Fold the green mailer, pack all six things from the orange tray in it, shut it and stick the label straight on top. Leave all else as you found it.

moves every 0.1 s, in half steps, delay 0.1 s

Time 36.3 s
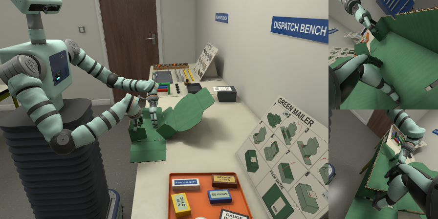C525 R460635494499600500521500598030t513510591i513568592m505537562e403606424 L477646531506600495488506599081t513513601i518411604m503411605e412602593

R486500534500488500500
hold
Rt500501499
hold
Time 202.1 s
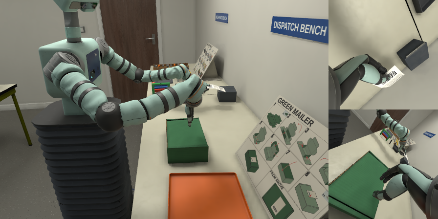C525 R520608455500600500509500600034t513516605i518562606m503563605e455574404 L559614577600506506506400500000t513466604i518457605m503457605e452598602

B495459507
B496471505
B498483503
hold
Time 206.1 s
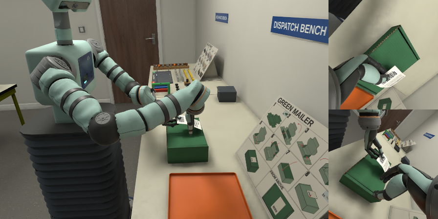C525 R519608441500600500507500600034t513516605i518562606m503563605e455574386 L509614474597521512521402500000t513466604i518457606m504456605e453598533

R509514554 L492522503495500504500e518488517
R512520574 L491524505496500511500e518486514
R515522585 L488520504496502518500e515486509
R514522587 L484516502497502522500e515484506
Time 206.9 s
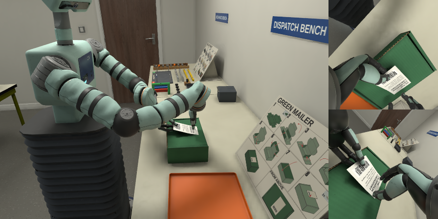C525 R525619470499600500507500600034t513516605i518562606m503563605e465580405 L505622474591539510539408504000t513466604i518457606m504456605e458594537

R502532522
R499528508
R498524504
R498520501
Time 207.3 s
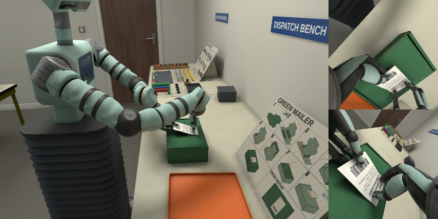C525 R525626474500600500507500600034t513516605i518562606m503563605e466583411 L505622474591539510539408504000t513466604i518457606m504456605e458594537

R497518500 Lt502491497
L498498501
R497518500t500502500m500500501
hold
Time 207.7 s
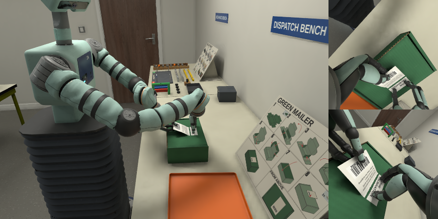C525 R525627474500600500507500600034t513515604i517562605m503562605e466584412 L505622474591539510539408504000t513466604i518457606m504456605e458593537

Ri500501500
Lt501493498i500504498m500502499
Lt500498500i500502500m500501500
Rt499503500 Lt500501500i500499500m500499500
Ri501502500 Lt500501500i500499500m500499500
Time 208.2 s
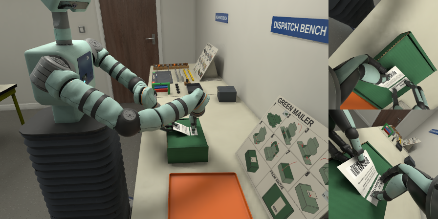C525 R525627474500600500507500600034t513515604i517561605m503562605e466584412 L505622474591539510539408504000t513466605i518457606m504456606e458593537

Rt499504500 Lt500502500i500498500m500498500
Lt500503500i500497500m500498500
Lt500506500i500492500m500494500
Rm500501502 Lt500509499i500486499m500489499
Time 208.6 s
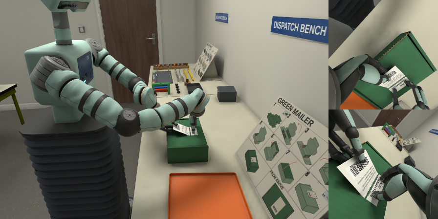C525 R525627474501600500507500600035t513515604i518563605m503562605e466584412 L504622474591539510539408504001t513468605i518455606m504453606e458593537

Rt499505500 Lt500507500i500487499m500489499
Lt500505500i499492499m500491498
Ri499499500 Li500499500m499493499
Rt499506500 Li500503500
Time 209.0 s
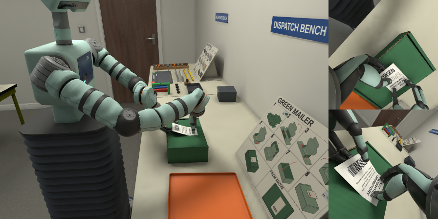C525 R525627474501600500507500600035t513515605i518563605m503562605e466584412 L505622474591539510539408504020t513476605i518441605m504445605e458593537

hold
Rt499506499 L497500500
Rm500502502
Rt499507499 L499498498
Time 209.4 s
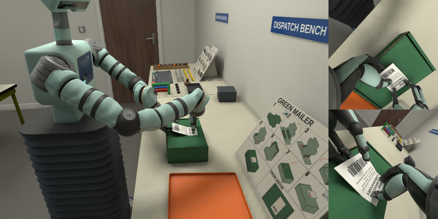C525 R525627474501600500507500600034t513515605i517562605m503562605e466584412 L505622474591539510539408504020t513477605i518444605m504444604e458593537

Rm500503502 L499496498m499496501
L500496500
L501496502
Rt499507499 L500496503m500500501
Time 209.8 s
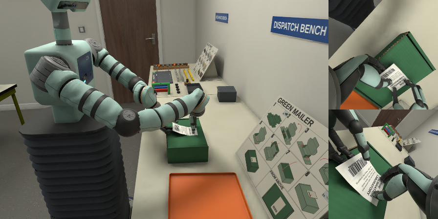C525 R525627474501600500507500600034t513516605i517562605m503562605e465584412 L504621474591539510539408504022t513477605i518444605m503441605e458593536

Lm501503501
L501498502m501504501
Lm501504500
Rt499507499 L498498501
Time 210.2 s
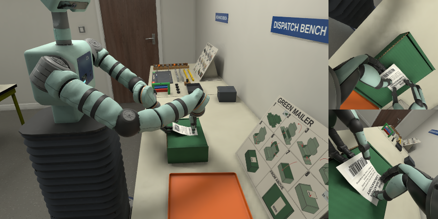C525 R525627474501600500507500600033t513516604i517562605m503562605e465584411 L504621474591539510539408504021t513477605i518444605m503442606e458593536

L487498503
Rm501502502 L474496502
L468494502
L468494502
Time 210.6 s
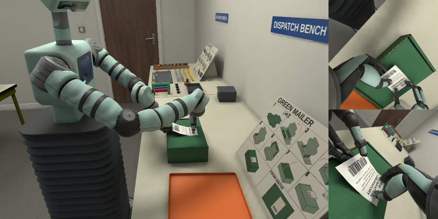C525 R525627474501600501507499600033t513517604i517562605m503562605e465584411 L501620474591539510539408504020t513477605i518444605m504444606e457595537

L468494502e497504500
L471494502e507494502
L484496502e507492502
Rt499505500
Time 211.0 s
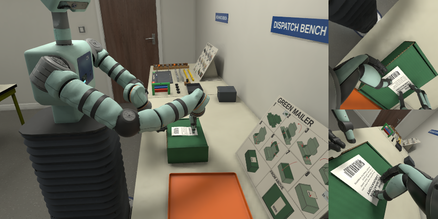C525 R526627474501600501508499600032t513517604i517562605m504562605e465584411 L494619474592539510539408504020t513477605i518444605m504444606e456596537

Rm500503502
hold
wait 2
Rt499504499 L501500502
L502502503
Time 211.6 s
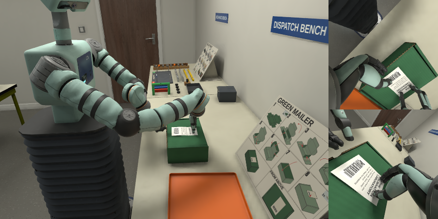C525 R525627474501600500508500600032t513518605i517562605m504562605e465584412 L494619474591539510539408504020t513477605i518444605m504444606e456595537

Rt500503499 L502500503
hold
Rm500503502
hold
R492518499m499503502 L501494514t500506500i500495501m500494500e510492513
